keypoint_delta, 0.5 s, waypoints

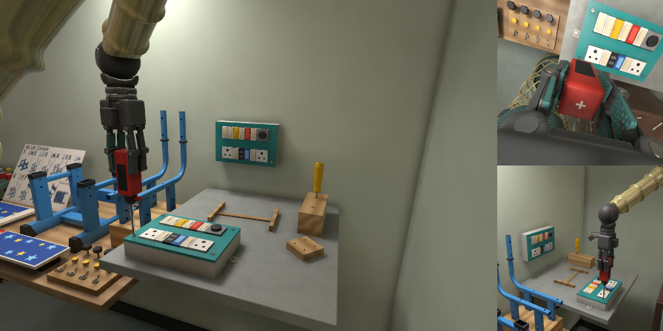R -280 159 602, 1 100 -2, 94 -1 -33, 42. Base. Camera 394, 1 25 97, 100 -3 0

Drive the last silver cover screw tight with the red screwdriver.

R519482556509500498493500503 B501500500
